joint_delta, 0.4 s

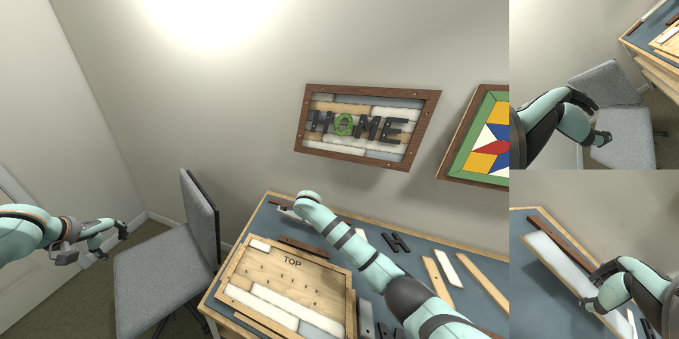R joints 49 25 -32 77 37 -102 96, 622 -209 75, 6 -5 -100, 86 -50 7, 30, tips 13 17 104, 18 59 106, 3 59 105. L joints 5 72 11 127 91 -89 50, 410 369 206, 0 0 -100, -98 17 0, 42, tips 13 -12 105, 18 -67 105, 4 -67 105. Torso joints 272. Base. Head 0 27. Camera 136 1 621, 84 0 -54, 0 -100 0

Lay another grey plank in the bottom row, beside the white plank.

R351514461781452340585485t501514497i499491498m500495499 L501499498499499500499501t500500500i500500500m500500500 E500500
